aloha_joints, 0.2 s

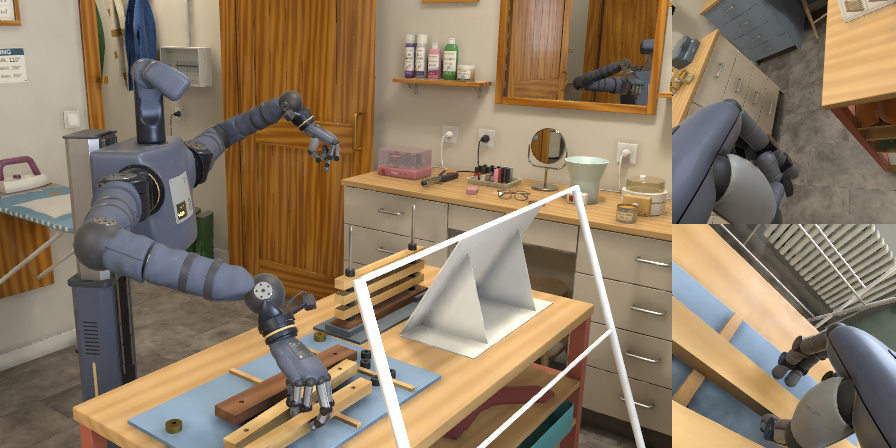R joints 89 77 -103 79 60 -51 46, 551 -616 39, -7 -11 -99, 85 -52 0, 34, tips 15 22 124, 24 71 125, 6 72 125, -10 40 66, -22 39 60. L joints 72 97 -44 119 91 -77 23, 422 430 274, 3 0 -100, -100 3 -3, 0, tips 21 -44 80, 17 -47 124, 6 -44 74, -10 -40 66, -22 -39 60. Torso joints 676. Base. Camera 760 -1720 687, -14 96 -26, 99 14 0
[1.255, 1.692, -0.768, 2.069, 1.588, -1.352, 0.400, 0.00, 0.021, -0.044, 0.080, 0.017, -0.047, 0.124, 0.006, -0.044, 0.074, -0.010, -0.040, 0.066, -0.022, -0.039, 0.060, 1.550, 1.336, -1.802, 1.371, 1.052, -0.893, 0.802, 0.36, 0.015, 0.022, 0.124, 0.024, 0.071, 0.125, 0.006, 0.072, 0.125, -0.010, 0.040, 0.066, -0.022, 0.039, 0.060, 0.676, 0.000, 0.000, 0.000]

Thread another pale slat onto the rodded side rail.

[1.255, 1.692, -0.768, 2.069, 1.588, -1.352, 0.400, 0.00, 0.021, -0.044, 0.080, 0.017, -0.049, 0.125, 0.006, -0.043, 0.075, -0.010, -0.040, 0.066, -0.022, -0.039, 0.060, 1.551, 1.337, -1.799, 1.380, 1.038, -0.913, 0.834, 0.36, 0.015, 0.023, 0.125, 0.024, 0.071, 0.125, 0.006, 0.071, 0.125, -0.010, 0.040, 0.066, -0.021, 0.039, 0.059, 0.676, 0.000, 0.000, 0.000]
